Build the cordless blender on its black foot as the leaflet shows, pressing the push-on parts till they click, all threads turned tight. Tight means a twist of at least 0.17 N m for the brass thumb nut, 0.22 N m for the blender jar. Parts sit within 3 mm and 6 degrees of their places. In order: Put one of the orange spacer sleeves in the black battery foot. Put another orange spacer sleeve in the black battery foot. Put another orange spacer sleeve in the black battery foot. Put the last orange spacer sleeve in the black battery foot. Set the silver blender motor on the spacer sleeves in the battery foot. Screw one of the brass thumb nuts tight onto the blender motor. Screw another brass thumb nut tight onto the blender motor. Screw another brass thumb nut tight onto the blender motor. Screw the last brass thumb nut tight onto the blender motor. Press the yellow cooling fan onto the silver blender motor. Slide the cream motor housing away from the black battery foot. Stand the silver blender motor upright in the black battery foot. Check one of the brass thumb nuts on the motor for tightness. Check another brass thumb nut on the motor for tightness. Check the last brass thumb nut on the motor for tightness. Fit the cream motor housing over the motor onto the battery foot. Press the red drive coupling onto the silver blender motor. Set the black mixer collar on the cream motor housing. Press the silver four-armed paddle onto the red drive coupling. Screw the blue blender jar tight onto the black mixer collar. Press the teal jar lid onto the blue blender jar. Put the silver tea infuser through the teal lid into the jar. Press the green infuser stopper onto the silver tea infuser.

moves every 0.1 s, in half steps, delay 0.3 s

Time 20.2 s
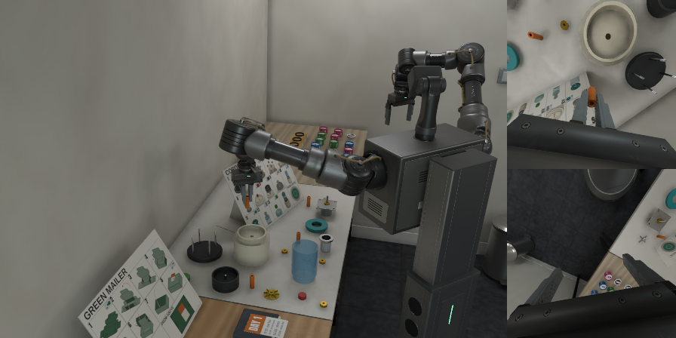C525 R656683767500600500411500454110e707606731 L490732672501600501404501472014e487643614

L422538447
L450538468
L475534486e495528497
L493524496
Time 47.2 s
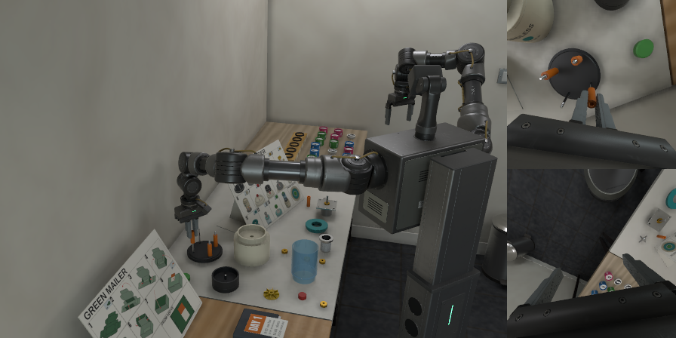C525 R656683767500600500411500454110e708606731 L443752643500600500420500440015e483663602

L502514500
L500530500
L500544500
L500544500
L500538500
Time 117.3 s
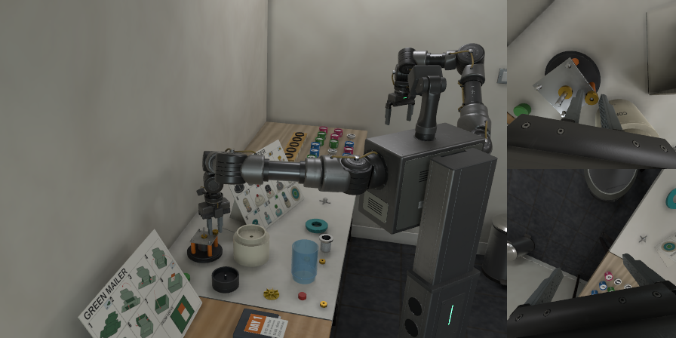C525 R656683767500600500411500454110e708607731 L463755655500600500587500550023e483663603

hold
L500500500500506500500
L500504500500534500500
L500508500500566500500
L500514500500570500500
L500514500500556500500
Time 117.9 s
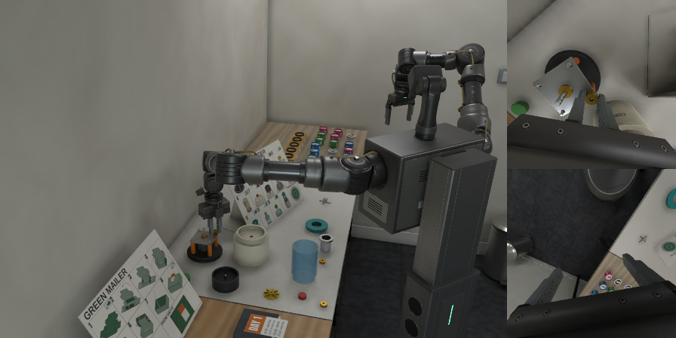C525 R656683767500600500411500454110e708607731 L463755655500600500587500549022e483664603

L500514500500544500500
L500514500500542500500
L500514500500542500500
L500514500500542500500
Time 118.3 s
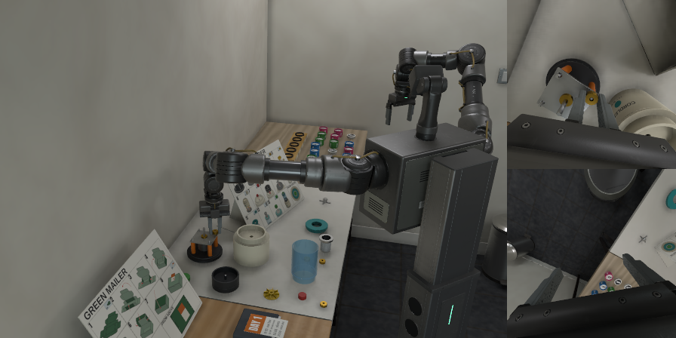C525 R657683767500600500411500454110e708607732 L463755655500600500599500511022e483663603

L500512500500540500500
L500512500500540500500
L500514500500532500500
L500514500500524500500
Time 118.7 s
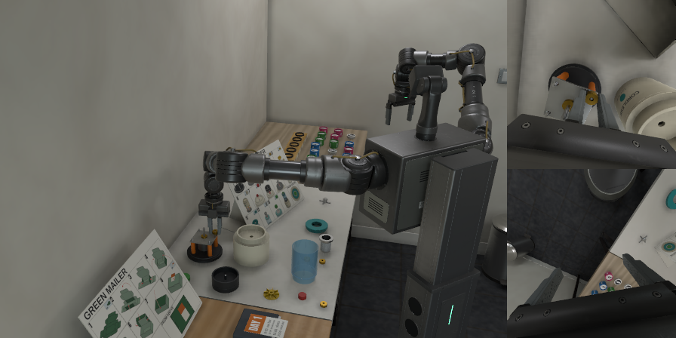C525 R657683767500600500411500454110e708607732 L463755655500600500598500482022e483663603

L498502501500498500500
hold
hold
hold
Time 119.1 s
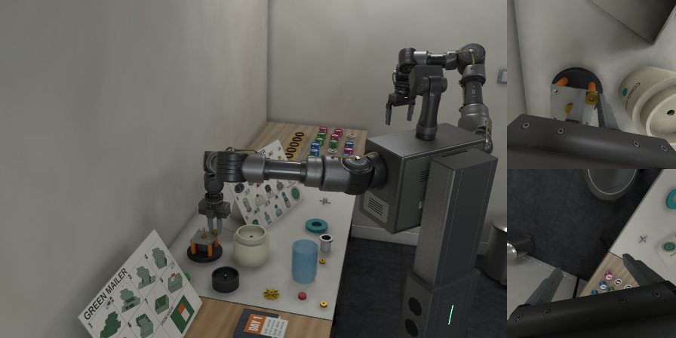C525 R657683767500600500411500454110e708607732 L463755655499600500595501468022e483662603

hold
L500502500500500500513
hold
hold
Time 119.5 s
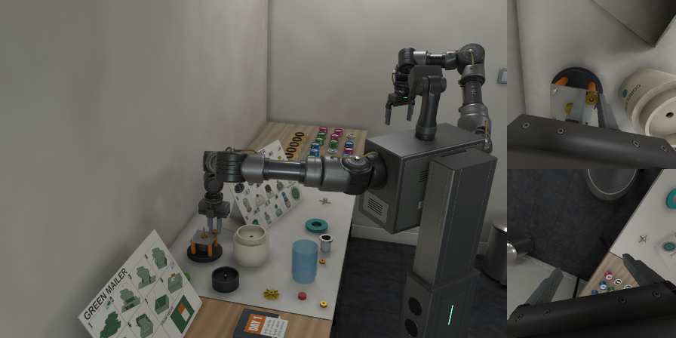C525 R656683767500600500411500454110e708607731 L463755656500600500596500472022e483662603

hold
hold
hold
L504470499500502500500
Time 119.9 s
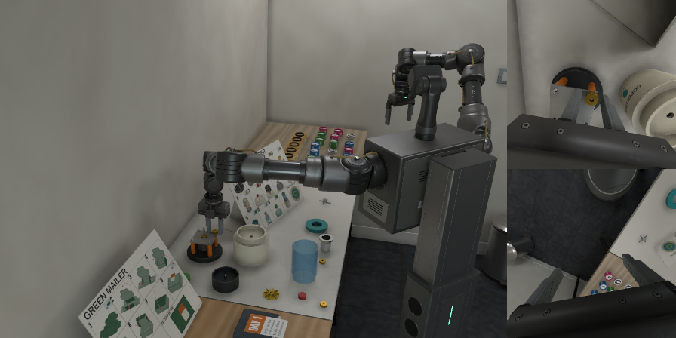C525 R656683767500600500411500454110e708607731 L463756656500600500596500472035e483662603

L512444501500506500500
L539426507500514500500
L571432511500520500509
L603446516500526500500e505462497
L621464520498528500500e504462509
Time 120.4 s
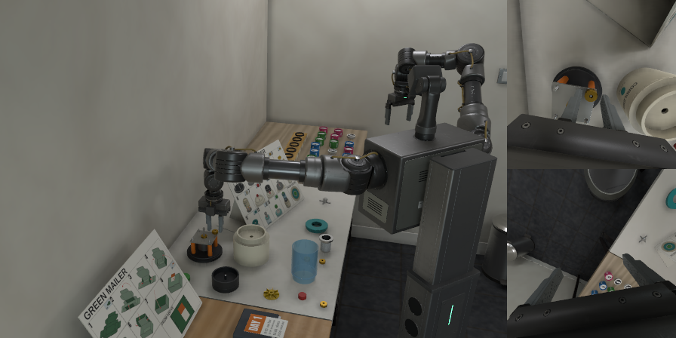C525 R656683767500600500411500454110e708607731 L463751656500600500596500471035e483661602

L630476523499530498500e504470526
L632484523499528498500e504478536
L622486521500526498500
L609490518500522498500e509474549
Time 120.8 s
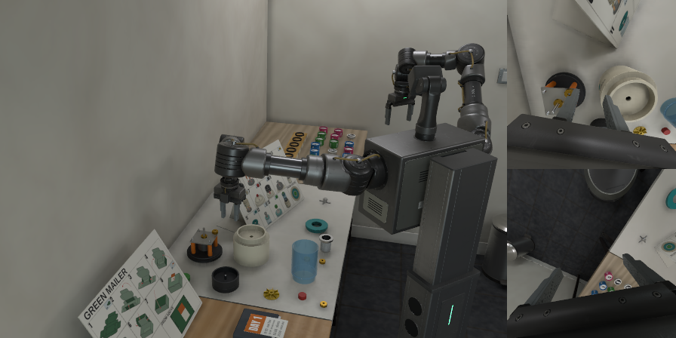C525 R656683767500600500411500454110e708607731 L483740659499600500589501454044e484653602

L587492513500518498500e511472548
L568494510499514498500e511472542
L538498505
hold
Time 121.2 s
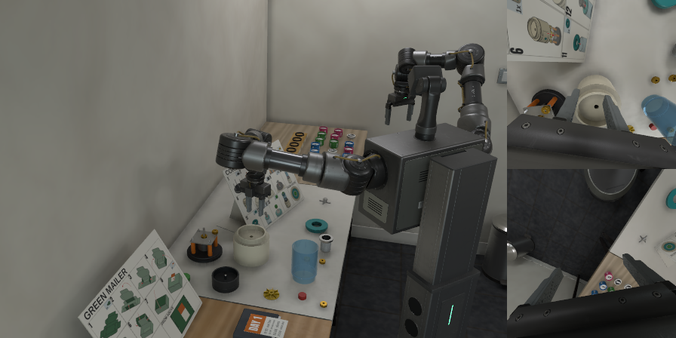C525 R656683767500600500411500454110e708607731 L503737662499600501581501441044e484650608

L502500499
hold
L500500500
hold
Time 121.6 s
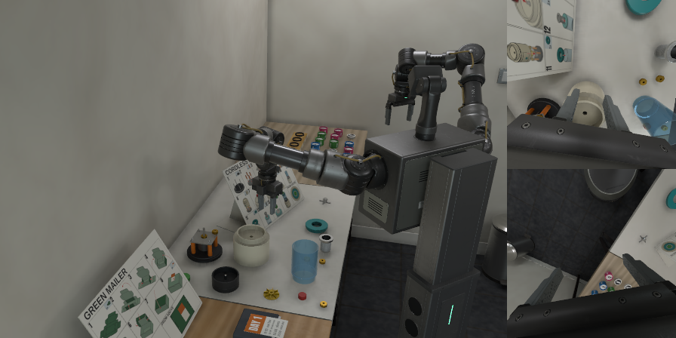C525 R656683767500600500411500454110e708607731 L512737664500600500577500437044e486646614

B499500501
B492500511
B479499528
R499498494 B465498548
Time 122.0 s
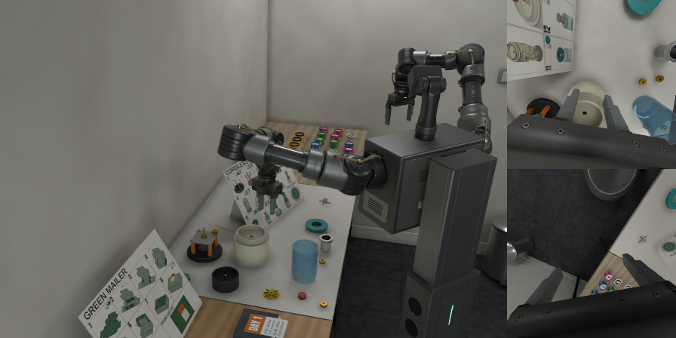C525 R656683767500600500411500454110e708607731 L512737664500600500577500437044e486646614

R499492487 L501496486 B456498559
B456498557
R501496494 B463498548
B476499532
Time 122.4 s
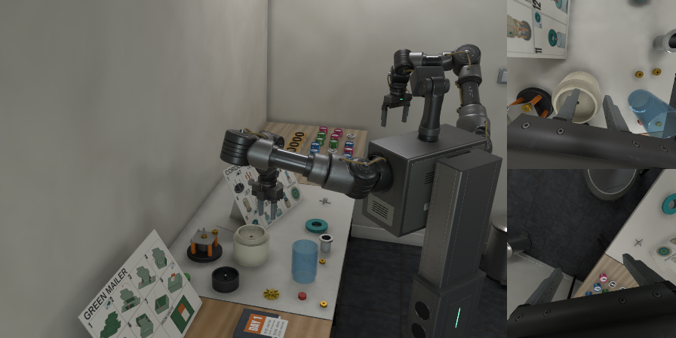C525 R649684763500600499415499448110e703607729 L512737649500600499582499442044e490646596

L499502514
R501508515 L497504514
hold
hold
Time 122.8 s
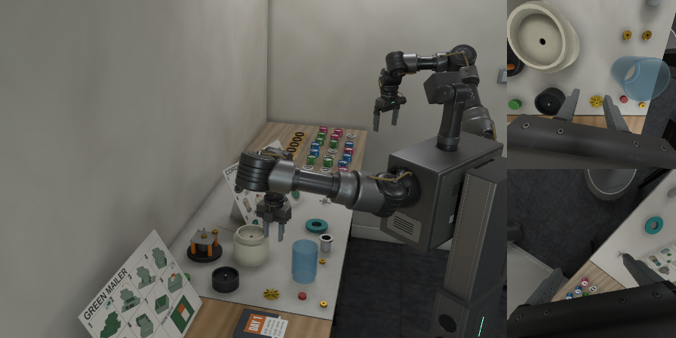C525 R636682745500600501423500436110e694607723 L517736614500600501589500454044e502647561

hold
hold
hold
L499500504
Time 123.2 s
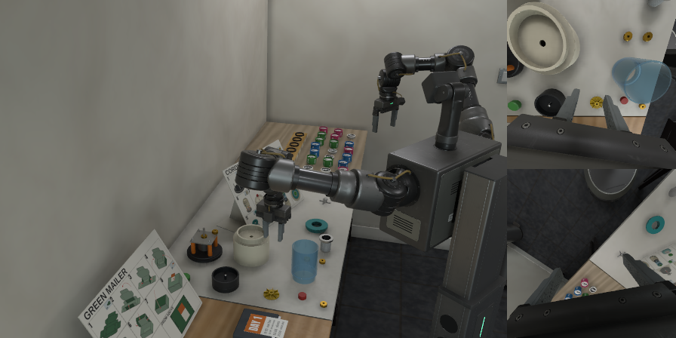C525 R637683748500600500423500437110e695607723 L517737617500600500589500454044e502647562

hold
hold
hold
L516482510500504500500
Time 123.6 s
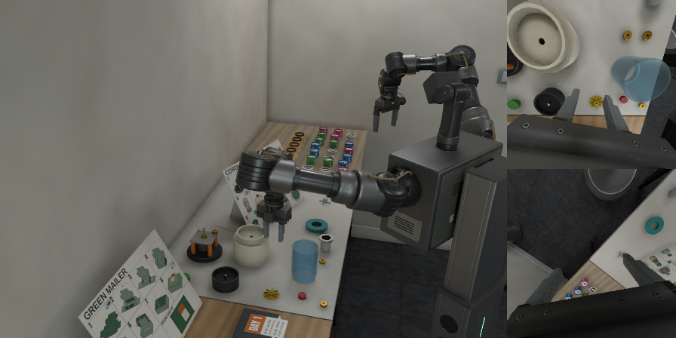C525 R637683747500600500423500437110e695607723 L517737616500600500589500454044e502647562

L535470525500510500500
L563472548500516500500
L586488564500520500500
L604506574500524500500e517480627
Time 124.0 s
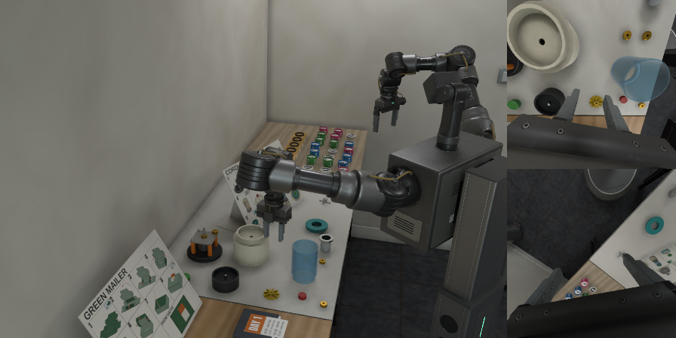C525 R637683747500600500423500437110e695607723 L518736616500600500589500454044e502646562

L610520575500526500500e524490639
L612540566500526500500e530508643
L607558550500524498500e532534633
L597582525500524498500e531558618
